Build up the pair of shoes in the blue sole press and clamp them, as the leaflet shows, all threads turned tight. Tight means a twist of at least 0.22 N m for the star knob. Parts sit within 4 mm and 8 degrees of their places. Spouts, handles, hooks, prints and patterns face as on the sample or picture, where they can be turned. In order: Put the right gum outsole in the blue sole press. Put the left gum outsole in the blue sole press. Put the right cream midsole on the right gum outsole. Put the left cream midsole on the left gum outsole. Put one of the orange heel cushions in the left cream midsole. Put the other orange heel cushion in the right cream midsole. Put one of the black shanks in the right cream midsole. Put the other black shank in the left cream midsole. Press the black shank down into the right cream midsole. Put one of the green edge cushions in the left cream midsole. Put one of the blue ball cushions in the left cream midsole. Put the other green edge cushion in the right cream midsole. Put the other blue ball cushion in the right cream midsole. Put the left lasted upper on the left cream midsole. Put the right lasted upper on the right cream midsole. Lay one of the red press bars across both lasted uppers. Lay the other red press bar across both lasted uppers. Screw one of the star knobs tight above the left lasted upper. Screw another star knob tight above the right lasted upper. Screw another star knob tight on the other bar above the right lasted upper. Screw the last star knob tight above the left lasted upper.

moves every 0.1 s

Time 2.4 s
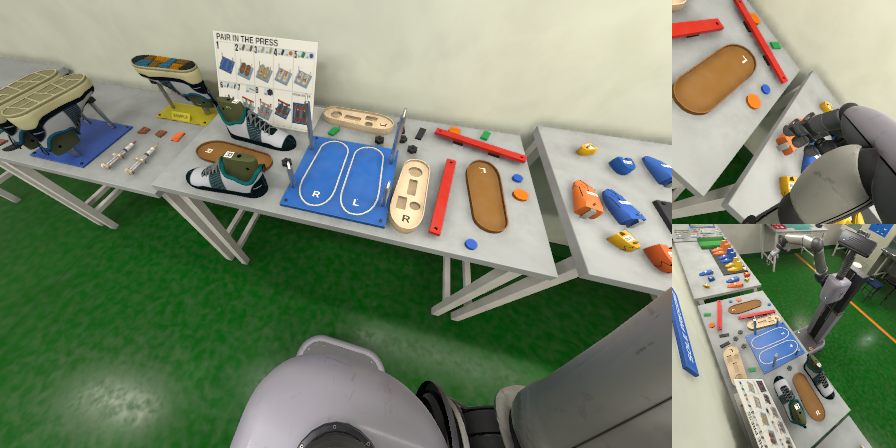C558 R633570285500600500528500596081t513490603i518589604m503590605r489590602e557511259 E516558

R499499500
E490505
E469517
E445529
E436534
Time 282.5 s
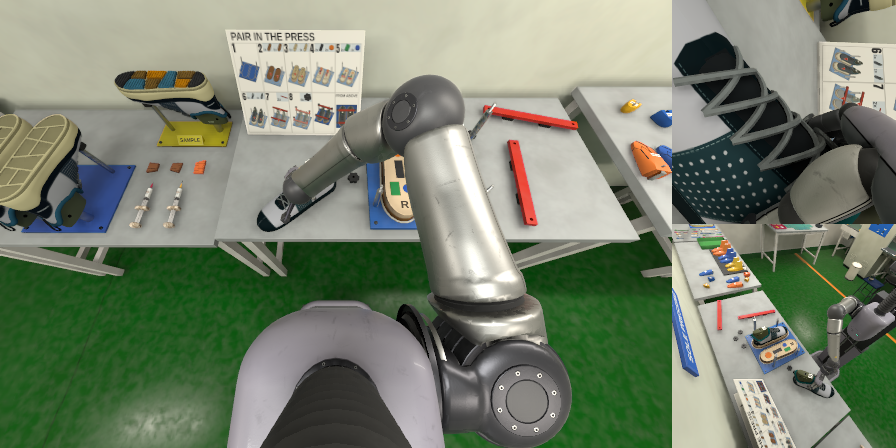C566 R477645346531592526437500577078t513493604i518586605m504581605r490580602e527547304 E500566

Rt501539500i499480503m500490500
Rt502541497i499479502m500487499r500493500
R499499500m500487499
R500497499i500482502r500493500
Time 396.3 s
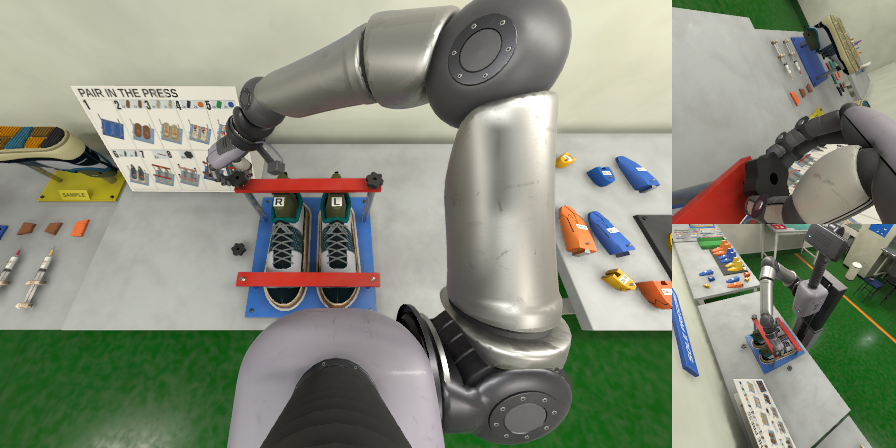C566 R447601323491599510402493480028t512517604i519557605m506558605r491536547e530526294 E500566

R499500500500524500500t505538484
R499500500500524500500
R499500500500525500500
R499500501500525500500
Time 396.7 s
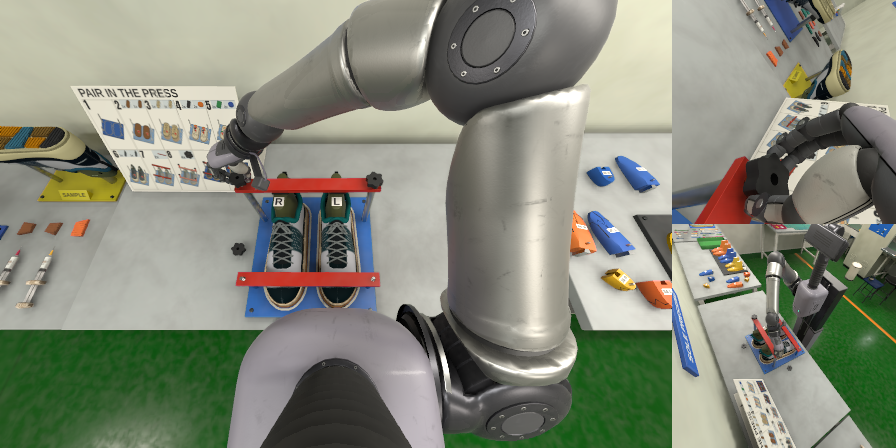C566 R446601323494599512401493513028t512517605i519558605m504557605r491536547e524517285 E500566

R499500501500524500500
R500500501500523500500
R500500501500516500500
hold
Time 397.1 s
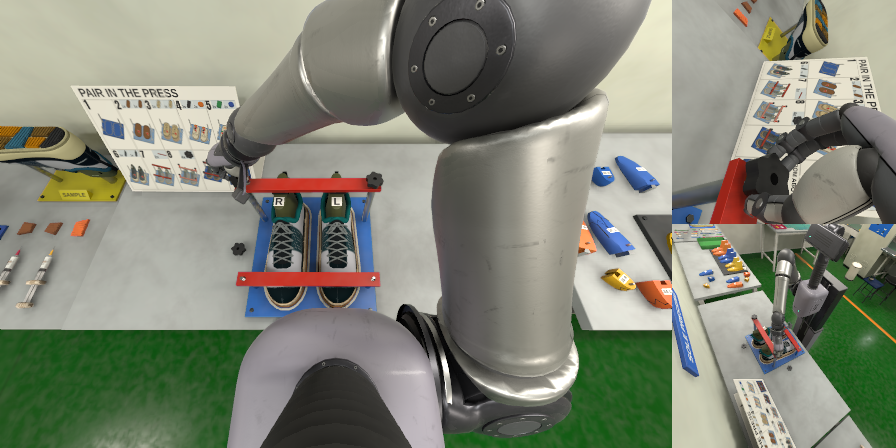C566 R447601324497599513407493535028t512517605i519558605m504557605r491536547e519514278 E500566

hold
hold
R500500500
hold
hold
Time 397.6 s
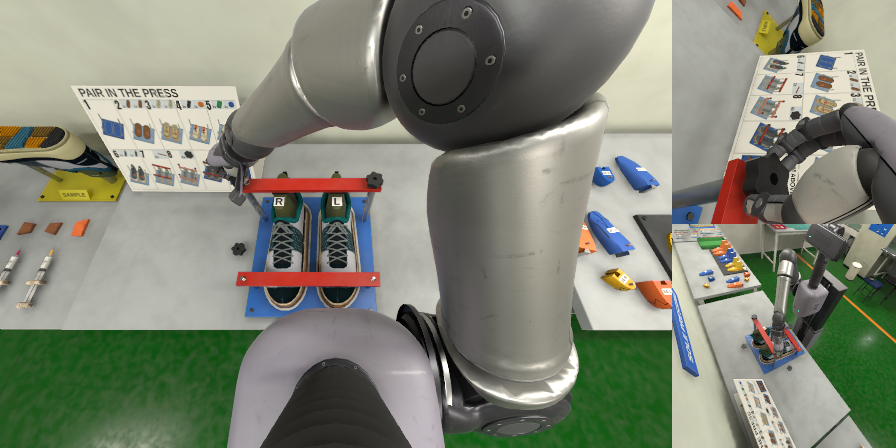C566 R446601323498599513407493537028t513517605i519558605m504557605r491536547e518514277 E500566

Re504501503
hold
Re506502506
Rt502530490i499486496m500484493
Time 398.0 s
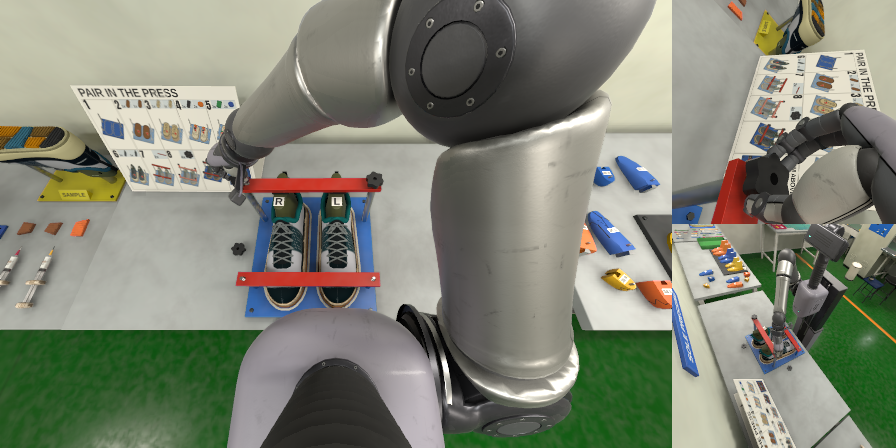C566 R446601323498599513407493537028t513517605i519558605m504557605r491536547e519514278 E500566

Rt500511498i500495499m500494498
R500499500t500499500i500501500m500501500
Rt500498500i500502500m500502500
Rt500497500i499503500m500503500
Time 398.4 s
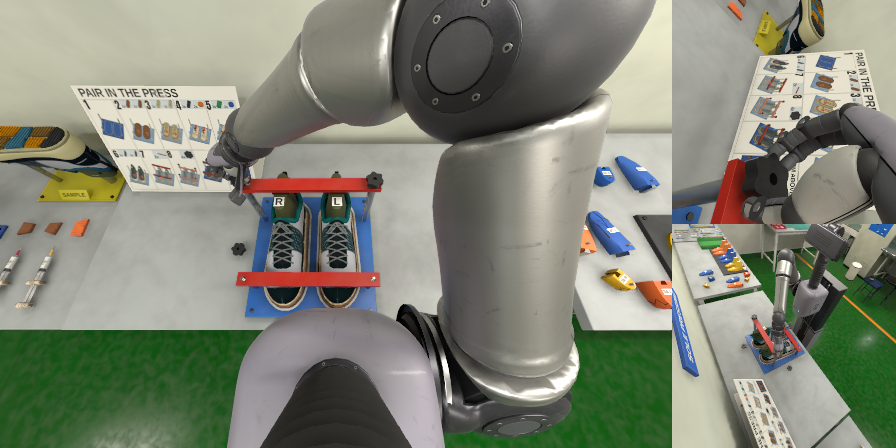C566 R446601323497599513407493537033t513514605i519560606m504560605r491536547e519514279 E500566

Rt500497500i499504500m500504500
R499499500t500491499i500511500m500511500r500499504e502501503
R494500503497500500500t500493500i501509500m501509500
R490500506493500499500t500496500r500499504
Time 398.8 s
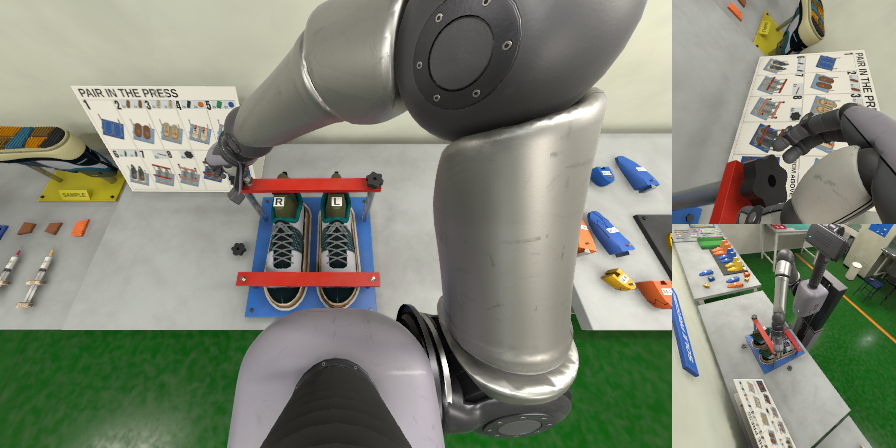C566 R445601324497599511407493537050t513507604i519570606m505569605r491535550e520515280 E500566

R490501507490500498500i501502500m501502500r500499504
R493502503489499498500t500501500r500499504
R492501494492497498500t500503500r500499504
R487501487496495499500t500506500
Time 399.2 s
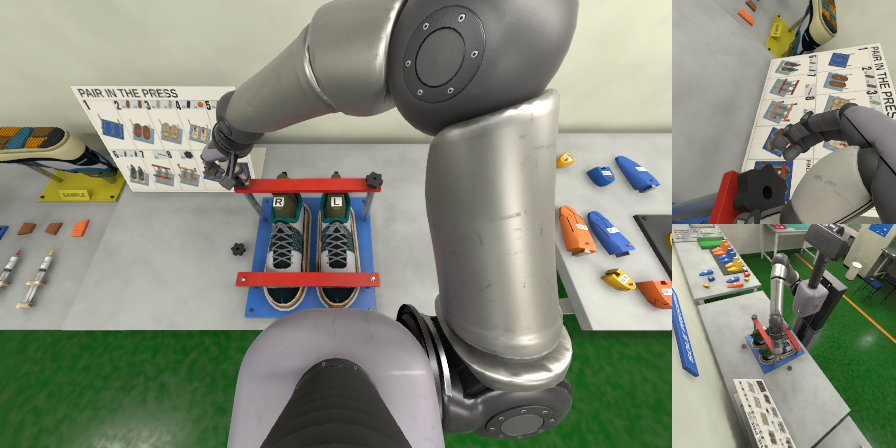C566 R443602324500600500407500536055t512503604i519571606m505570605r491534555e520519285 E500566

R478500487499494500500t501507500
R472500494500493500500t502509501
R474499508500493500500t501511501e492521515
R483500521501492500500t499511500
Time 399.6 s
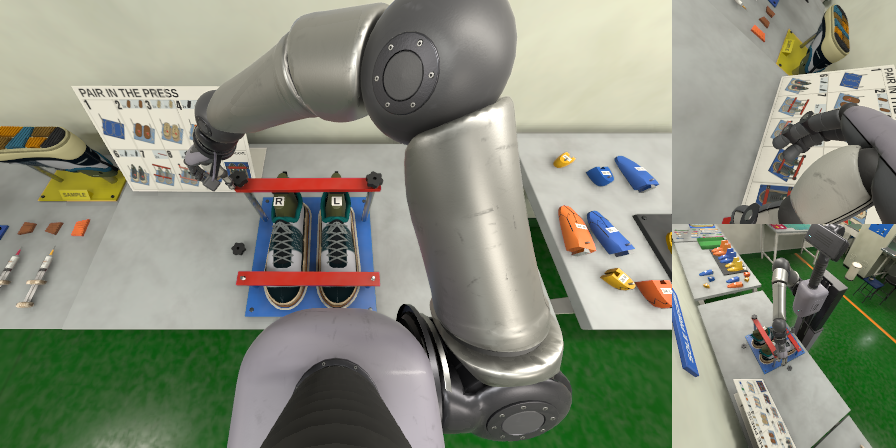C566 R435601323500600499404500528050t516508605i519571606m505570605r491534556e517523288 E500566

R499501527501492501500t497509500
R514501525501492501500t495504499
R525500513500492500500
R529500499500492500500t495495500
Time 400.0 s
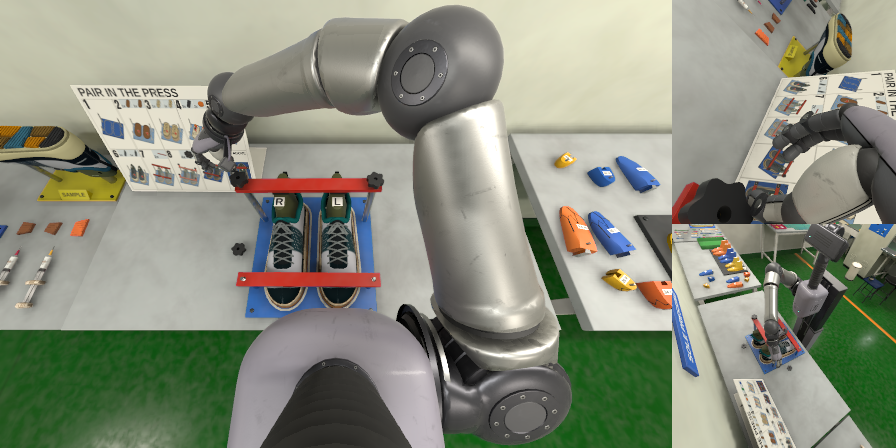C566 R439601330500600500402500519038t512519604i519571606m505570605r491534556e521529293 E500566

R524500483500492500500t497491500
R516501472500492500500t500488501
R501500468500493500500t503489501
R487500469500493500500t506492501
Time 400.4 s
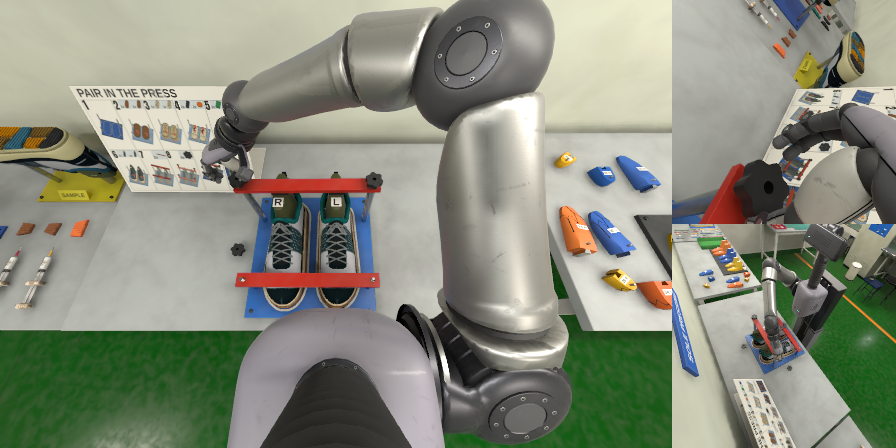C566 R443602322500600500401500511053t506505604i519571606m505570605r491534556e527526294 E500566

R475499481500493500500t508497500
R470500494500492500500t508502500
R474500510500492500500t505507500
R483500521500492500500t500508500
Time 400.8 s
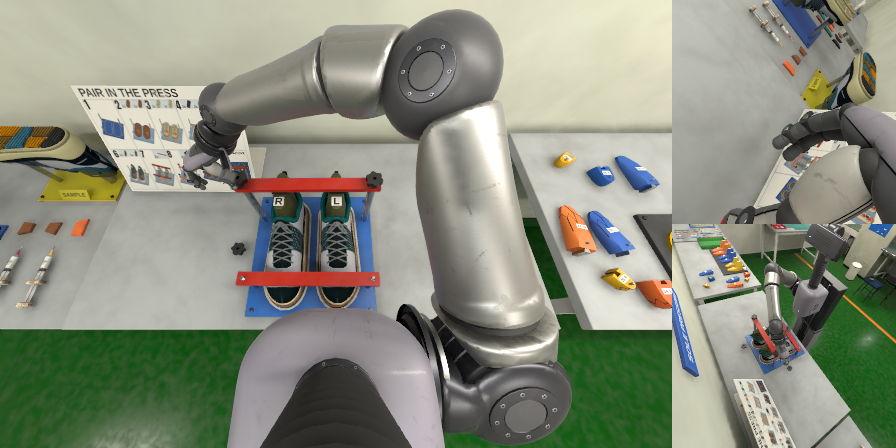C566 R435602321500600499400500502055t521503604i519571606m505570605r491534556e522530295 E500566

R499500526500493500500t496508500
R513501525501493500500t492505500
R525501515501492501500
R531502501501492501500t491492501
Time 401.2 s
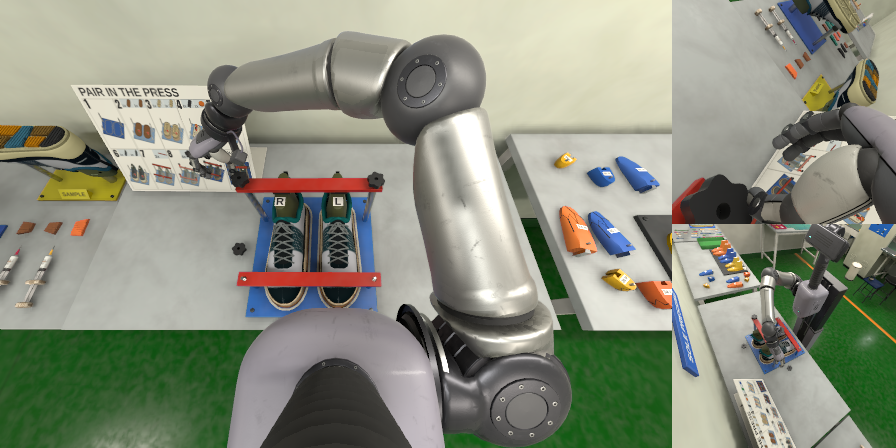C566 R439602328500600500400500494038t513520603i519571606m505570605r491534556e524535298 E500566

R528502484500491500500t494487501
R519501472500492500500t498486501
R502499467500492500500t502490501
R487499470500492500500t505495501
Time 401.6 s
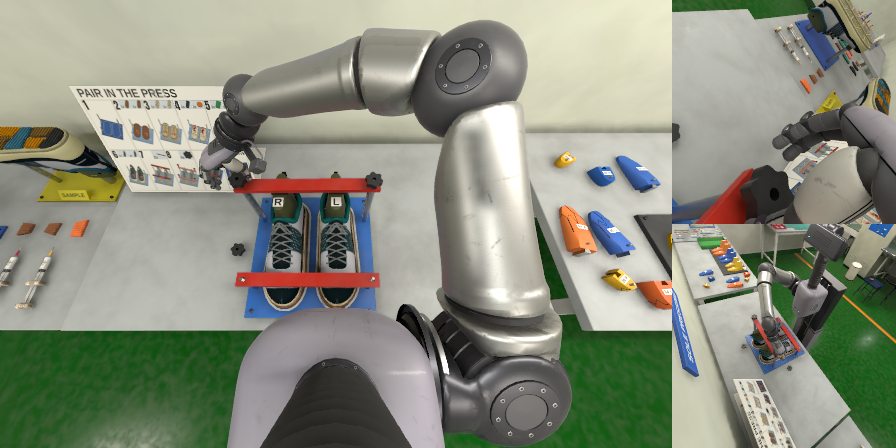C566 R443602320499600500401500485056t506502604i519571606m505570605r491534556e530533299 E500566

R475500482500492500500t507499501
R471500495500493500500t507504501
R475500510500493500500t504509500
R483500521500493500500t498512500
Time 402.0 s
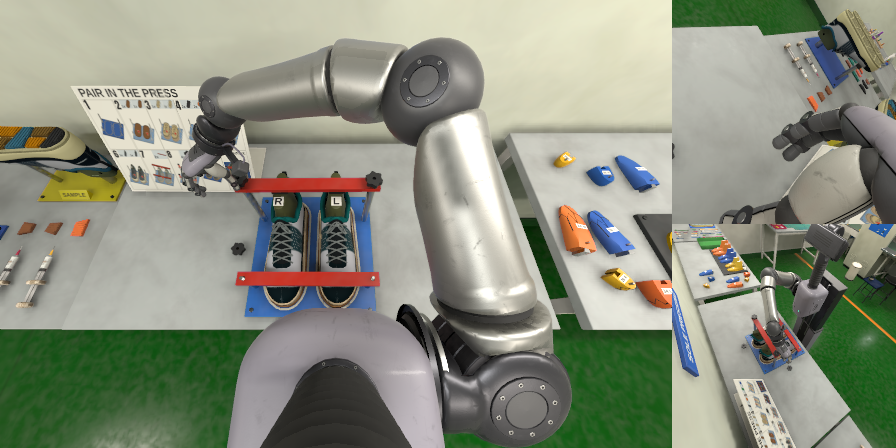C566 R435602319500600500403500476056t523502604i519571606m505570605r491534556e523536300 E500566

R498501528500492500500t494511500
R513501528500492500500t489506500
R526502517500492500500t490498500
R532502502500492501500t491491500
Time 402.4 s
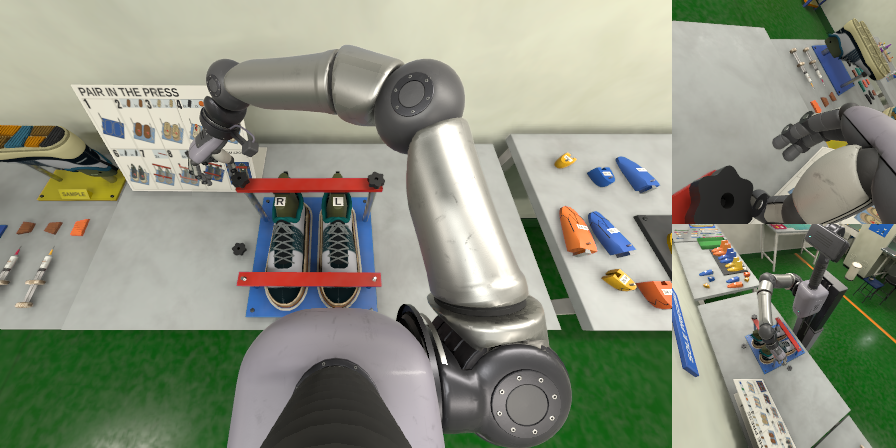C566 R439602325500600500405500468039t510519603i519571606m505570605r491534556e524542301 E500566

R528501485500492501500t496488501
R519500473500492500500t501488501
R502499468500493500500t505492501
R488499471500493500500t508497501
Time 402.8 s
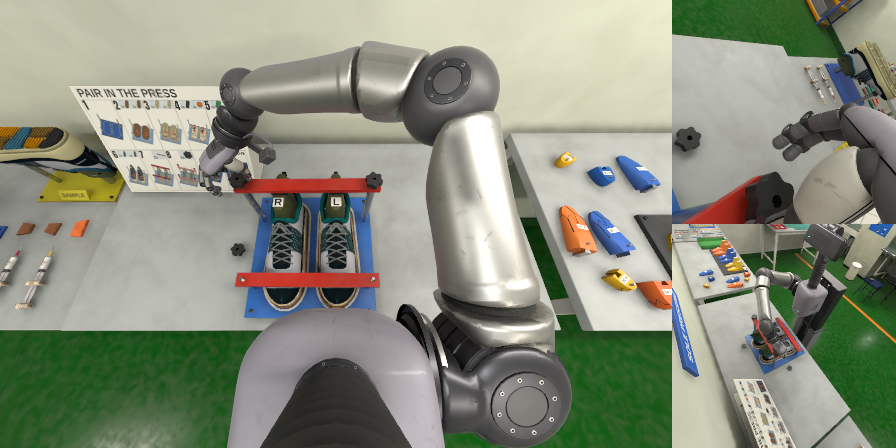C566 R444602318500600500408499460057t507501604i519571606m505570605r491534556e529539302 E500566

R477500482500493500500t508502501
R472500495500492500500t506506501
R475500510500492500500t501509500
R483500521501492500500t496511500
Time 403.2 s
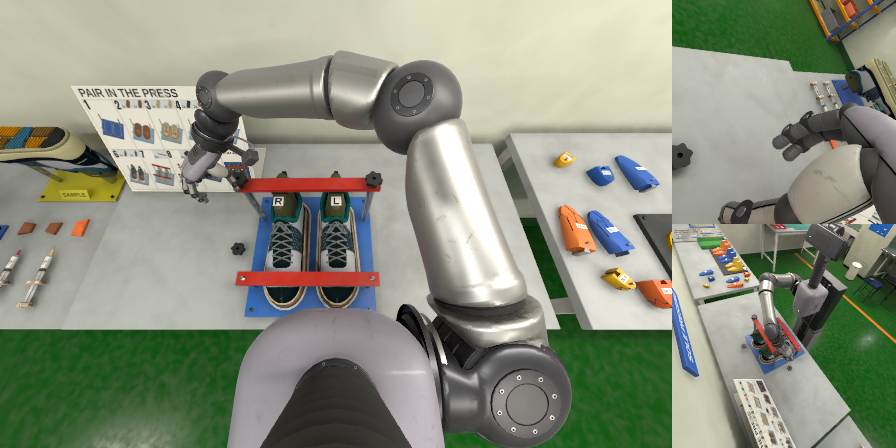C566 R436602317500600499412500452051t524507604i519571606m505570605r491534556e522542302 E500566

R498501528501492500500t490508500
R513502527501492500500t489501500
R526502516500492500500t490494500
R532502502500492501500t494489501
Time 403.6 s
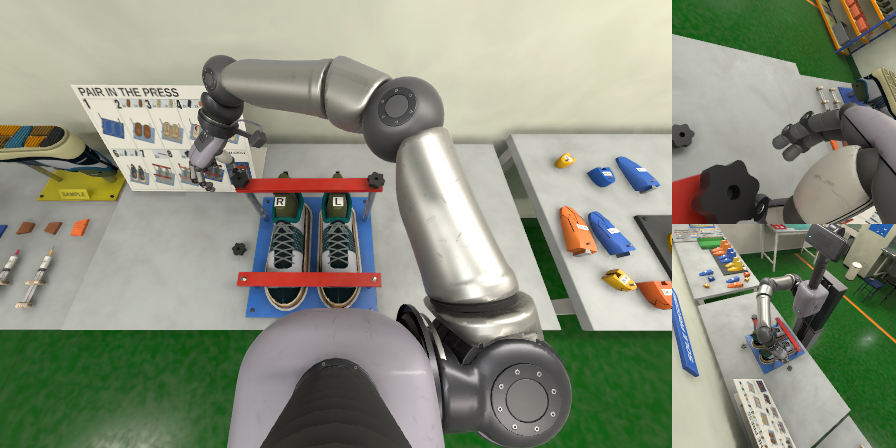C566 R440602323500600500417500445041t508517603i519571606m505570605r491534556e521546302 E500566

R529501486500492501500t499487501
R521500475500493500500t504490501
R514499476500498500500t507495500
R510500486500503500500t508499500
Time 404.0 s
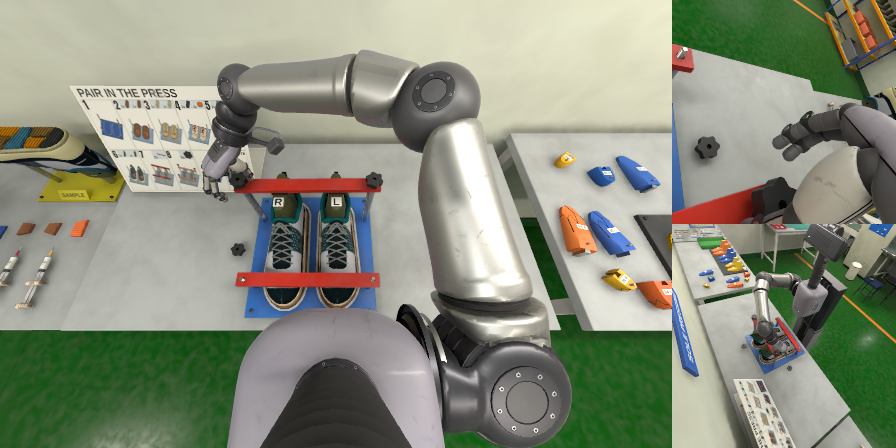C566 R447603317500600500420500439055t510503604i519571606m505570605r491534556e528543303 E500566

R507500501500505500500t506502500
R504500513t502504501
R499499518
R495499518
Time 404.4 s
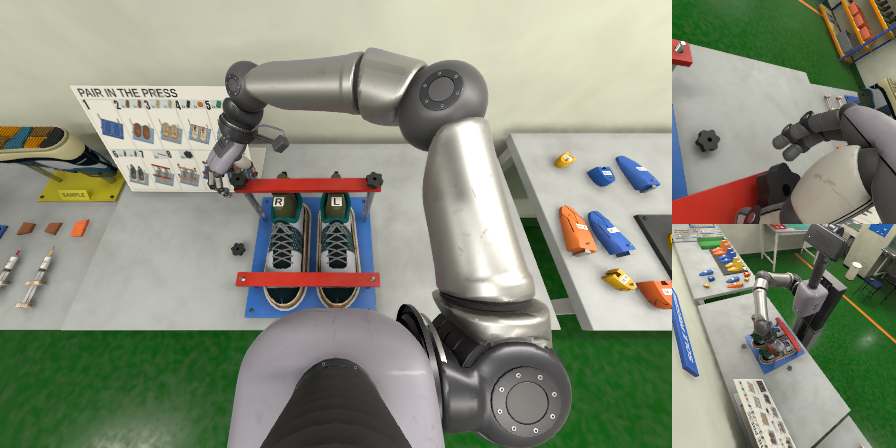C566 R448603321499600500418499443051t513507605i519571606m505570605r491534556e530543304 E500566

R495499512
hold
hold
hold
